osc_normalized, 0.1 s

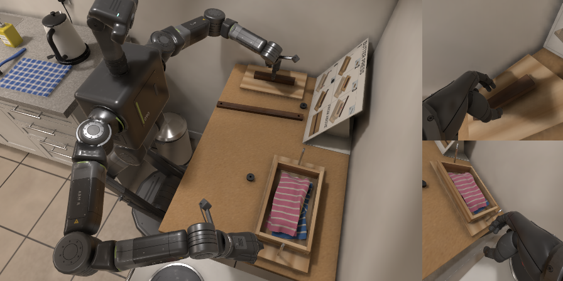R 512 -336 151, 0 0 -100, 88 48 0, 40, tips 15 19 124, 23 74 126, 6 74 125, -10 40 66, -22 39 60. L 423 535 66, 0 0 -100, 2 -100 0, 50, tips 15 -15 125, 23 -80 125, 6 -79 125, -10 -40 66, -21 -39 60. Base. Camera 561 -573 1045, -25 53 -81, 94 34 -6

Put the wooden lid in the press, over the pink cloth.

[0.000, 0.000, 0.000, 0.000, 0.000, 0.000, 0.18, 0.000, 0.000, 0.000, 0.000, 0.000, 0.000, 0.000, 0.000, 0.000, 0.000, 0.000, 0.000, 0.000, 0.000, 0.000, -0.004, 0.001, -0.042, 0.000, 0.000, 0.000, 0.03, -0.001, -0.021, 0.000, 0.000, 0.018, 0.000, 0.000, 0.019, 0.000, 0.000, 0.000, 0.000, 0.000, 0.000, 0.000, 0.000, 0.000, 0.000]
